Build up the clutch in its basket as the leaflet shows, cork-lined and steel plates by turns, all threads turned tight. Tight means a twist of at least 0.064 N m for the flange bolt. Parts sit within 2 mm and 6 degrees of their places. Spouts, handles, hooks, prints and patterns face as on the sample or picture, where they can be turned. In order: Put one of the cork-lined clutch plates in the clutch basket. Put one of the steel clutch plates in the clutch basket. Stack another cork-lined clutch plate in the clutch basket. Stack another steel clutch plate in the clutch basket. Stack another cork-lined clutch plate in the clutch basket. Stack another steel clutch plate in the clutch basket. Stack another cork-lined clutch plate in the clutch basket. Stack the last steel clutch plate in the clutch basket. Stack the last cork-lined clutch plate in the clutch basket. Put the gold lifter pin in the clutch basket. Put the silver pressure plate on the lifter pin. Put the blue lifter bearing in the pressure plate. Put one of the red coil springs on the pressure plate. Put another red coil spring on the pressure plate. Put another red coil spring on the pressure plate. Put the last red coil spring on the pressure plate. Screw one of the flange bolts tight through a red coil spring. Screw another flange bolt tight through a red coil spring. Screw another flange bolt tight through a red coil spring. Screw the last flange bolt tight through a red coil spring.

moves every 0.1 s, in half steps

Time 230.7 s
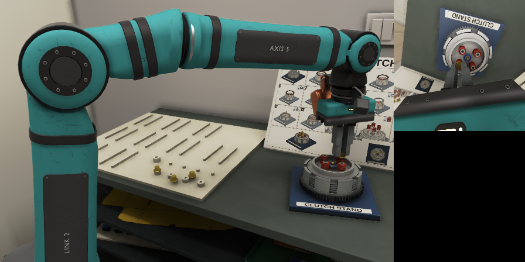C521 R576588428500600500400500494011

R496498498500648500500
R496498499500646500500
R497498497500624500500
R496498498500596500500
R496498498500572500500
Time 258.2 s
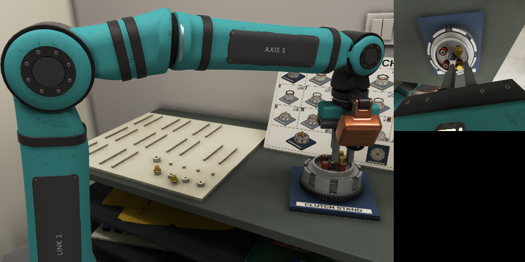C521 R574587419500600500600500497020

R498496498500346500500
R498496500500346500500
R498498499500346500500
R498498499501346498500
R497498497501346499500
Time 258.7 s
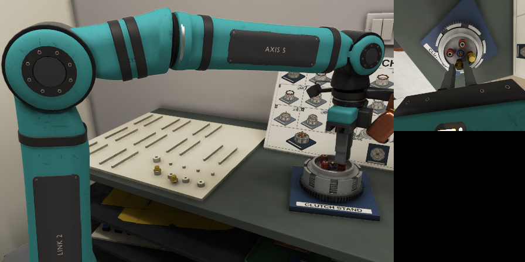C521 R574588420500600499556501583020

R496496498502346499500
R497496499500346500500
R498498500500346500500
R498498500500346500500
R496498499500346500500
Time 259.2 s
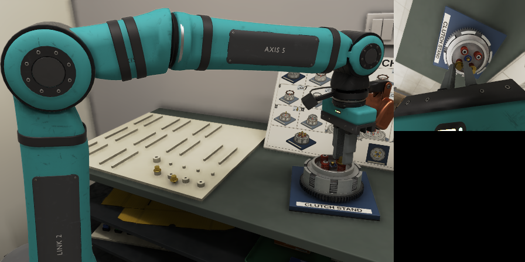C521 R574588420500600500460500592020

R496496498502346501500
R497496498502346501500
R499496499501346501500
R499498498500346500500
R497498499500346500500
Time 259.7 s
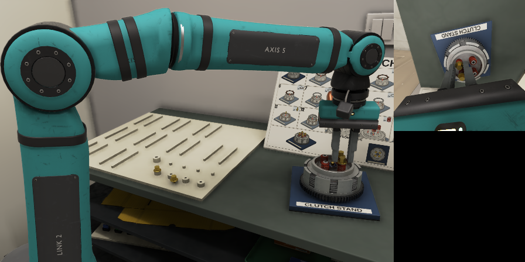C521 R574587419500600500401500515020

R498498498500346500500
R498496498500346500500
R498496500500346500500
R498496499500366500500
R497498500500408500500
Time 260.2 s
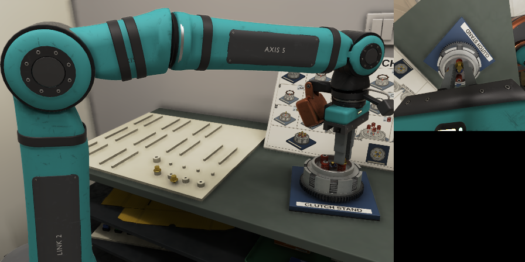C521 R574587419500600500434500425020

hold
hold
hold
hold
R496496497500500500480
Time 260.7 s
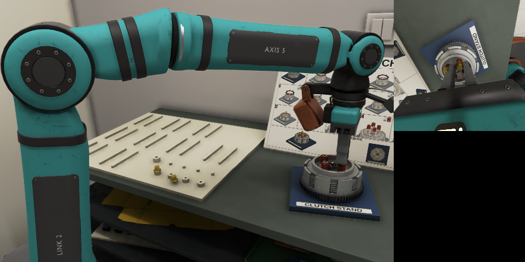C521 R574588420500600500451500413020

hold
hold
hold
R497496499500520500500
R497496499500562500500
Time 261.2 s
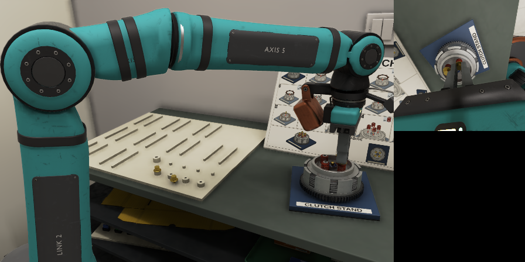C521 R574588419500600500448500415011

R497496499500606500500
R499496498500634500500
R499496499500648500500
R498498499500652500500
R498498499500654500500
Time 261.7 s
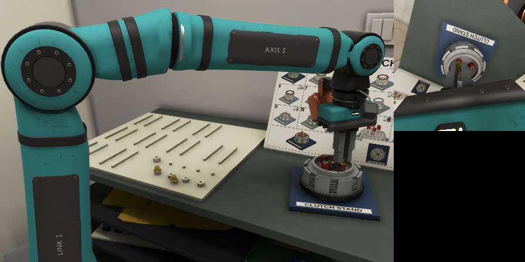C521 R574588419500600500401500485011

R498498500500654500500
R498498498500654500500
R498498498500654500500
R497498499500654500500
R497498499499654498500
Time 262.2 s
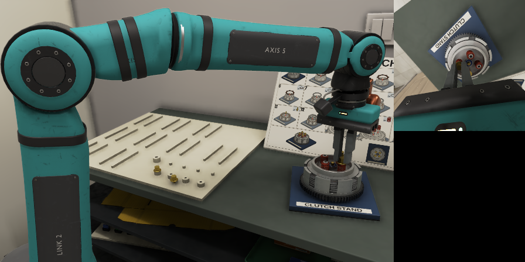C521 R574588419500600500435499576011

R497498500499654499500
R498498499500654500500
R498498499500654500500
R498498500500654500500
R498498500498654500500
